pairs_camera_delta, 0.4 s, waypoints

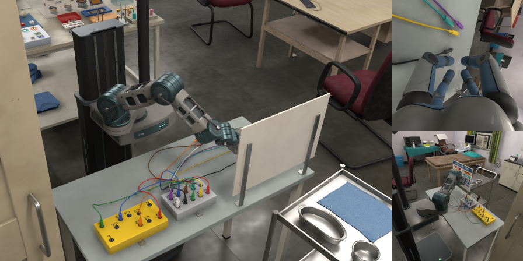R 221 61 1965, 47 19 86, 86 -33 -39, 28, tips 0 -24 157, 24 0 157, 0 24 157, -24 0 157. Base. Camera 1289, 5 -80 -60

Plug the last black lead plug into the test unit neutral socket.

position x=+11 y=+10 z=+56 rotation rx=+0.2 ry=-0.4 rz=+0.2 grip=+1 thumb thumb_x=+0 thumb_y=+0 thumb_z=+0 index index_x=+0 index_y=+0 index_z=+0 middle middle_x=+0 middle_y=+0 middle_z=+0 ring ring_x=+0 ring_y=+0 ring_z=+0 | base forward=+0 left=+0 turn_left=+0.0
